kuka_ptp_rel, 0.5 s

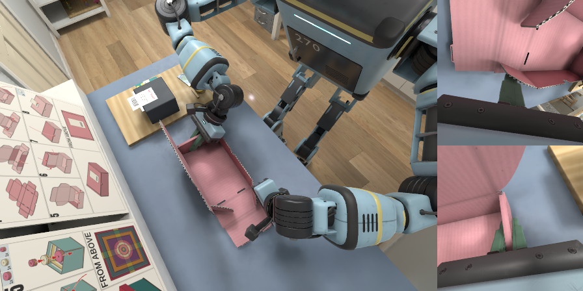R joints 115 25 -106 109 36 -84 107, 577 -107 24, 68 -14 -72, -21 -98 -1, 9. L joints 94 38 -63 85 94 -88 30, 545 162 37, -15 -44 -88, -18 -87 47, 0. Torso joints 365. Camera 724 239 687, -28 -38 -88, -73 68 -6

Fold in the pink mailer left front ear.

R: PTP_REL {A1 0.20, A2 0.02, A3 0.11, A4 0.12, A5 0.15, A6 -0.13, A7 -0.08}
R: GRIP(0.0)
L: PTP_REL {A1 3.22, A2 -8.38, A3 -2.31, A4 -7.95, A5 -1.22, A6 0.88, A7 0.67}
L: GRIP(0.3)
SET_torso({t1 -1.4})
